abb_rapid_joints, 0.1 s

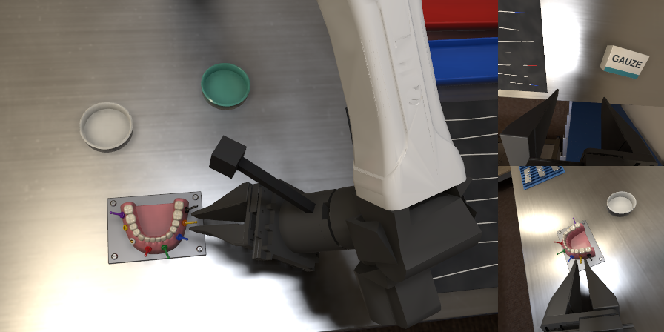R joints 24 47 77 81 126 -51, 425 -279 37, -8 -68 -73, -99 12 0, 12. L joints 1 26 74 81 91 1, 399 297 114, -2 2 -100, 1 100 2, 75. Camera 566 -287 564, -36 10 -93, 1 99 11
T_ROB_R: MoveAbsJ [23.8,46.9,77.0,81.4,126.2,-51.1], vmax, fine, tool0;
T_ROB_R: g_MoveTo 12.5;
T_ROB_L: MoveAbsJ [1.1,26.4,73.6,81.3,91.2,0.6], vmax, fine, tool0;
T_ROB_L: g_MoveTo 75.0;

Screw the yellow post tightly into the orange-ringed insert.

T_ROB_R: MoveAbsJ [23.7,46.4,78.0,80.9,126.0,-53.1], vmax, fine, tool0;
